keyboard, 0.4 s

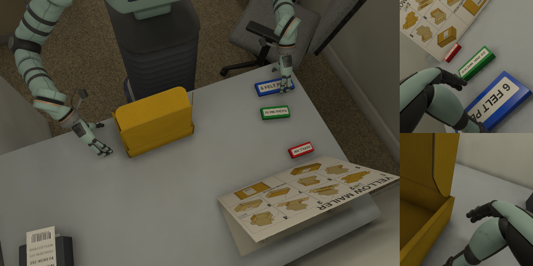R -257 895 336, 46 87 17, 36 0 -93, 81, tips 13 -11 103, 18 89 104, 4 90 105. L 353 910 591, 0 100 0, -27 0 96, 81, tips 13 9 104, 18 -87 105, 3 -88 105. Base. Camera 1760, 6 93 38, 100 -6 0

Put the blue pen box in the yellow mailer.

L> d1 f28 w1
